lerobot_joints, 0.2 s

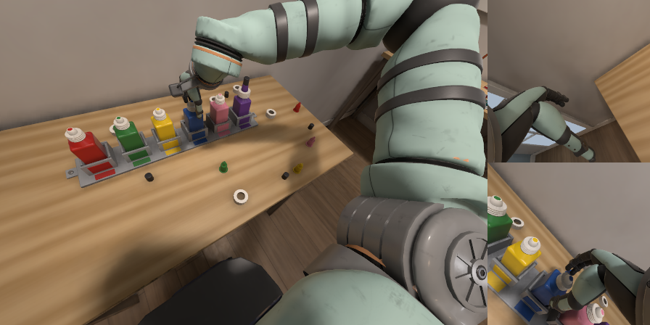R joints 131 74 -108 120 -129 69 -118, 561 -171 104, 0 0 -100, 100 3 0, 52, tips 13 7 104, 18 71 105, 3 72 106. L joints 117 115 -61 120 131 -112 87, 442 388 284, 0 0 -100, -95 -30 0, 81, tips 13 10 103, 18 -89 104, 3 -90 105. Torso joints 119. Base. Camera 216 -46 406, 38 -41 -83, -53 -83 17
{"right_j1.pos": 130.6, "right_j2.pos": 73.9, "right_j3.pos": -107.7, "right_j4.pos": 120.3, "right_j5.pos": -128.9, "right_j6.pos": 68.9, "right_j7.pos": -118.2, "right_grip.pos": 65, "right_thumb_x.pos": 12.6, "right_thumb_y.pos": 6.7, "right_thumb_z.pos": 104.5, "right_index_x.pos": 17.8, "right_index_y.pos": 71.4, "right_index_z.pos": 105.1, "right_middle_x.pos": 3.4, "right_middle_y.pos": 71.7, "right_middle_z.pos": 105.6, "left_j1.pos": 117.0, "left_j2.pos": 115.1, "left_j3.pos": -61.1, "left_j4.pos": 120.3, "left_j5.pos": 131.4, "left_j6.pos": -112.1, "left_j7.pos": 87.5, "left_grip.pos": 100, "left_thumb_x.pos": 12.7, "left_thumb_y.pos": 10.3, "left_thumb_z.pos": 103.3, "left_index_x.pos": 17.8, "left_index_y.pos": -89.1, "left_index_z.pos": 104.3, "left_middle_x.pos": 3.5, "left_middle_y.pos": -89.6, "left_middle_z.pos": 105.2, "t1.pos": 118.9, "forward.pos": 0.0, "left.pos": 0.0, "turn_left.pos": 0.0}

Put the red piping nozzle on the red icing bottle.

{"right_j1.pos": 135.7, "right_j2.pos": 78.0, "right_j3.pos": -106.4, "right_j4.pos": 118.6, "right_j5.pos": -121.5, "right_j6.pos": 72.4, "right_j7.pos": -127.1, "right_grip.pos": 59, "right_thumb_x.pos": 12.6, "right_thumb_y.pos": 10.7, "right_thumb_z.pos": 104.5, "right_index_x.pos": 17.8, "right_index_y.pos": 68.4, "right_index_z.pos": 105.1, "right_middle_x.pos": 3.4, "right_middle_y.pos": 68.7, "right_middle_z.pos": 105.6, "left_j1.pos": 117.0, "left_j2.pos": 115.1, "left_j3.pos": -61.1, "left_j4.pos": 120.4, "left_j5.pos": 131.4, "left_j6.pos": -112.1, "left_j7.pos": 87.5, "left_grip.pos": 100, "left_thumb_x.pos": 12.7, "left_thumb_y.pos": 10.3, "left_thumb_z.pos": 103.3, "left_index_x.pos": 17.8, "left_index_y.pos": -89.1, "left_index_z.pos": 104.2, "left_middle_x.pos": 3.5, "left_middle_y.pos": -89.6, "left_middle_z.pos": 105.2, "t1.pos": 119.0, "forward.pos": 0.0, "left.pos": -0.1, "turn_left.pos": 0.0}
